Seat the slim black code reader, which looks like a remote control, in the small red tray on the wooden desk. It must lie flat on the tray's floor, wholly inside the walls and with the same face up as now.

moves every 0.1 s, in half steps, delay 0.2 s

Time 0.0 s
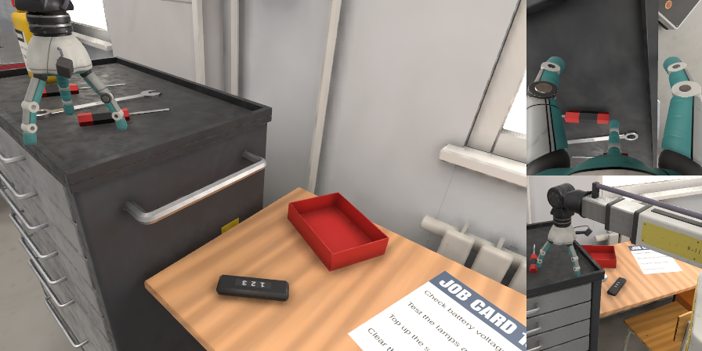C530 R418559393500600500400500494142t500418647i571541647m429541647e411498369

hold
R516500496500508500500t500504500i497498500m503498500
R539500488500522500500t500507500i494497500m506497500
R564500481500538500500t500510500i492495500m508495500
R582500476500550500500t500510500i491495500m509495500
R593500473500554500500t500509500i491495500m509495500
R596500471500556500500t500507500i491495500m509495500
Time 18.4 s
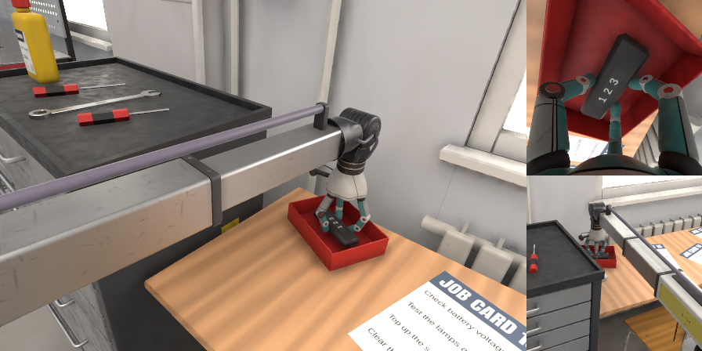C530 R553627412500600500591500541050t500462647i525517646m475517645e533566396

Rm503491498
R500500500
hold
Rt500506499i499496499m502495499
Rt500501500i500500501m501500500
Rt500499500i501500500m499500500
Ri501500500m499500500
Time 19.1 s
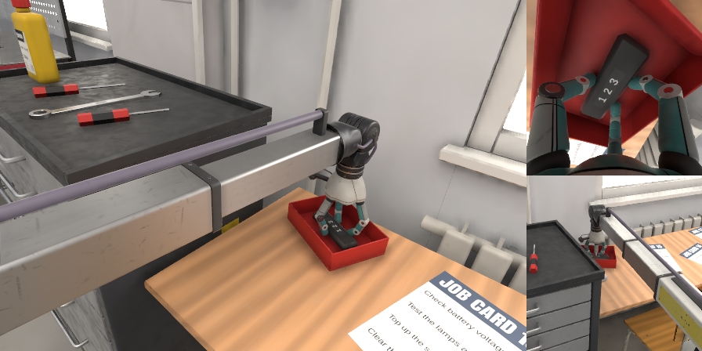C530 R552628412500600500591500541050t500462647i525517646m475517645e533566396

Rt500499500m498500500
Ri502500500
Rt500496500i506502500m494502500
Rt500491499i513505500m487505500
Ri513505500
Rt500496500i509503501m492503501
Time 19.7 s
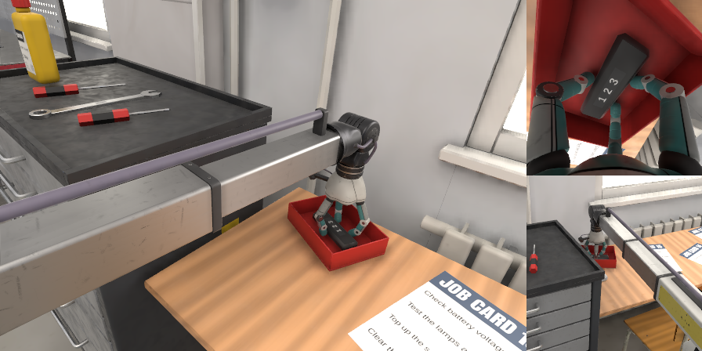C530 R552628412500600500591500541059t500458647i529519646m471519646e533566396

Rt500501500i504501501
hold
Rt500502500
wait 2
R500498500
R500488500e501488498
R500472500e501472498
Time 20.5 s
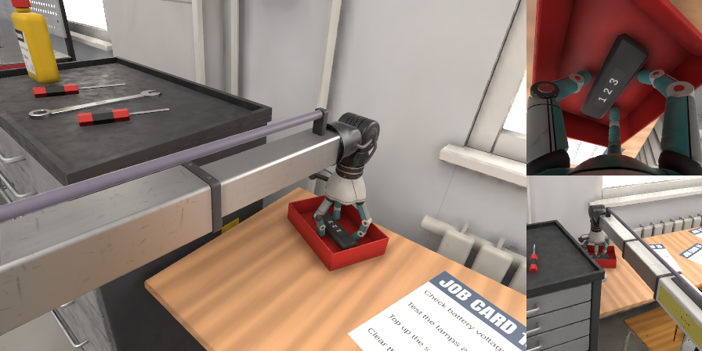C530 R552628412500600500591500541076t500454647i540523647m460523647e533566396

R500456500e501460498
R500444500e498456499
R500442500e498456499
R500444500e498456499
R500444500e499456498
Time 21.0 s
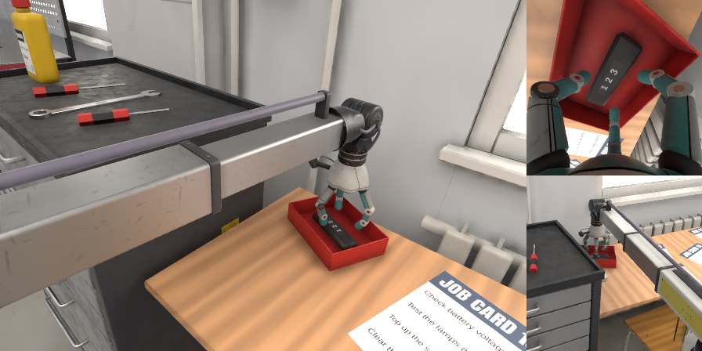C530 R552618412500600500591500541076t500454647i540523647m460523647e533558396

R500442500e499456498
R500442500e499456498
R500442500e499456498
R500446500e499456498
R500456500e499458498
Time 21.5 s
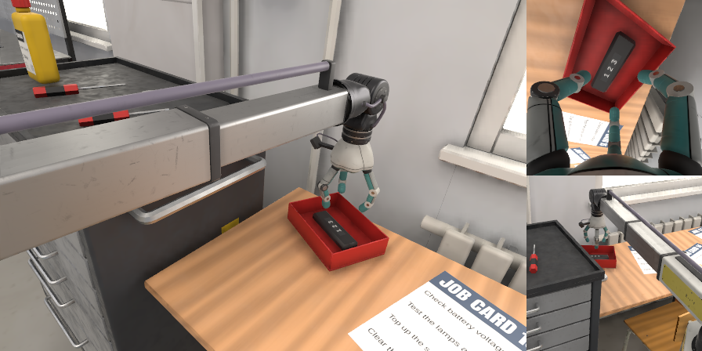C530 R553606412500600500591500541076t500454647i540523647m460523647e533546396

R500474500e498474499
hold
hold
hold
hold
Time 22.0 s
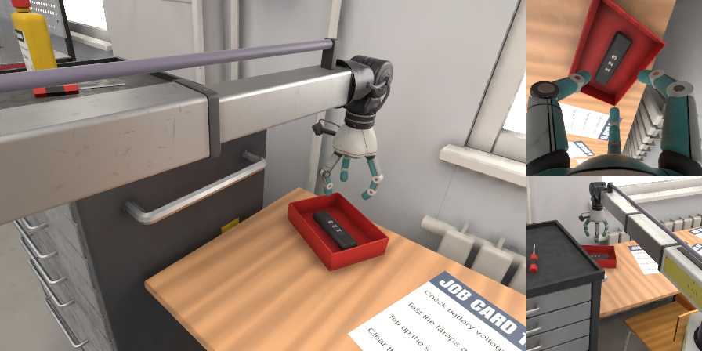C530 R553599412500600500591500541076t500454647i540523647m460523647e533537396

hold
hold
hold
hold
hold
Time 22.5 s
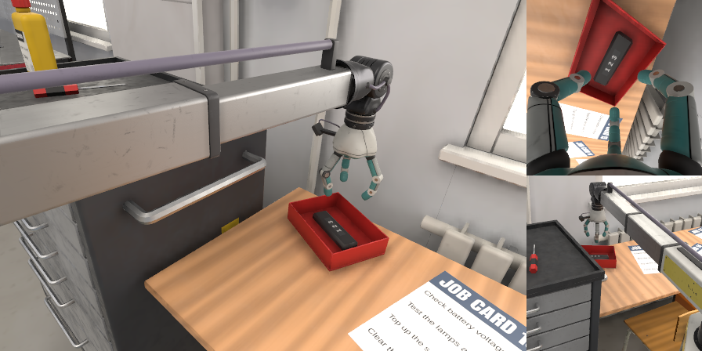C530 R553599412500600500591500541076t500454647i540523647m460523647e533537396

hold
hold
hold
hold
hold
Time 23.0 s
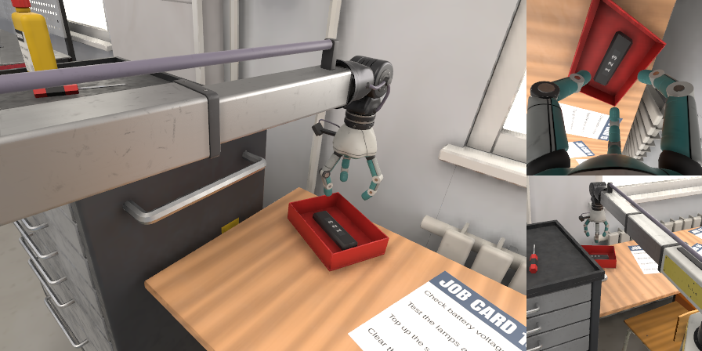C530 R553599412500600500591500541076t500454647i540523647m460523647e533537396

done
